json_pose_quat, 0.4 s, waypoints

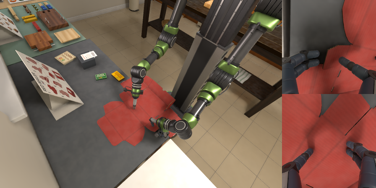R 560 -67 19, 0 -1 -100, -72 -70 1, 85, tips 0 -50 145, 12 52 146, -12 52 146. L 587 176 19, 4 -26 -97, 16 -95 26, 44, tips 0 31 130, 12 -30 131, -12 -30 131. Base. Camera 943 341 864, -44 -41 -80, -76 65 8
{"right": {"position": [0.560, -0.067, 0.019], "rotation": [0.003, 0.922, -0.388, 0.001], "gripper": 0.085, "thumb": [0.000, -0.050, 0.145], "index": [0.012, 0.052, 0.146], "middle": [-0.012, 0.052, 0.146]}, "left": {"position": [0.587, 0.176, 0.019], "rotation": [0.130, 0.988, 0.082, 0.009], "gripper": 0.044, "thumb": [0.000, 0.031, 0.130], "index": [0.012, -0.030, 0.131], "middle": [-0.012, -0.030, 0.131]}, "base": [0.000, 0.000, 0.000]}

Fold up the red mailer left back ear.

{"right": {"position": [0.557, -0.068, 0.009], "rotation": [0.001, 0.922, -0.387, 0.000], "gripper": 0.088, "thumb": [0.000, -0.052, 0.145], "index": [0.012, 0.053, 0.147], "middle": [-0.012, 0.052, 0.147]}, "left": {"position": [0.587, 0.177, 0.011], "rotation": [0.128, 0.988, 0.082, 0.010], "gripper": 0.045, "index": [0.012, -0.031, 0.130], "middle": [-0.012, -0.031, 0.131]}, "base": [0.000, 0.000, 0.001]}
